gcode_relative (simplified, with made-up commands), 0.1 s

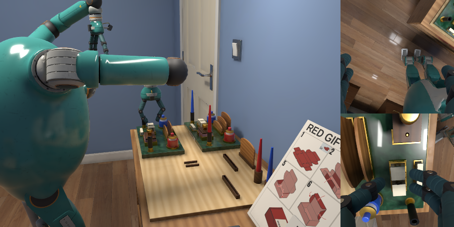R 428 -66 107, -3 -1 -100, -87 49 2, 34, tips 0 -26 145, 12 25 147, -12 25 147. L 359 253 383, 0 -1 -100, 0 -100 1, 126, tips 0 75 145, 12 -74 147, -12 -74 147. Base. Camera -243 -1034 507, 60 74 -31, 77 -63 -3

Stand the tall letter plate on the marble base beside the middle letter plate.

T1 G91 G1 X0.0 Y0.0 Z0.0 A0.0 B0.0 C0.0 S33.8
M100 (base) -0.5 0.1 0.0
